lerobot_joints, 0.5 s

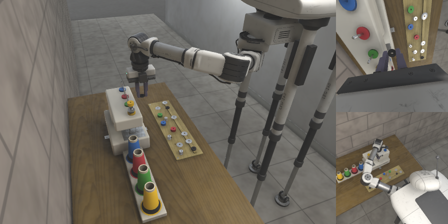R joints -49 106 85 98 74 92 40, 750 -21 223, 0 0 -100, -100 1 0, 21. Torso joints 580. Base. Camera 949 869 775, -27 -77 -58, -94 33 0
{"j1.pos": -48.7, "j2.pos": 105.6, "j3.pos": 85.0, "j4.pos": 98.2, "j5.pos": 73.8, "j6.pos": 92.2, "j7.pos": 39.7, "grip.pos": 20, "t1.pos": 579.9, "forward.pos": 0.0, "left.pos": 0.0, "turn_left.pos": 0.0}

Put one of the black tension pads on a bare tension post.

{"j1.pos": -41.6, "j2.pos": 107.3, "j3.pos": 85.3, "j4.pos": 83.2, "j5.pos": 73.5, "j6.pos": 96.1, "j7.pos": 47.1, "grip.pos": 0, "t1.pos": 579.8, "forward.pos": 0.2, "left.pos": 0.2, "turn_left.pos": 0.0}
